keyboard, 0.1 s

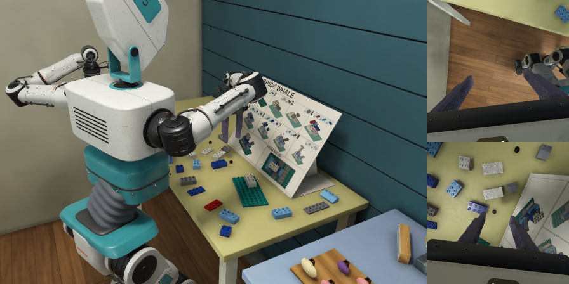R 88 673 1369, 0 100 0, 79 0 61, 61. L -496 596 1437, 0 100 0, 76 0 -65, 128. Base. Camera 1569, 1 45 89, 100 -1 0

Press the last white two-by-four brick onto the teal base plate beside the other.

R> a11 f14 w5 q5
